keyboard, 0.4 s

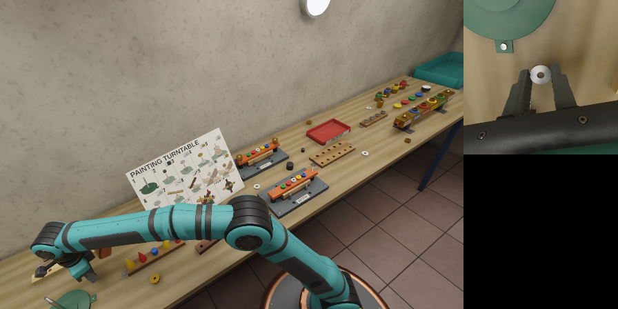R -566 790 371, 0 100 0, -72 0 70, 25. Base. Camera 840, -7 64 77, 99 11 0

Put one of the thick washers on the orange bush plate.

> d91 r39 w43 x25
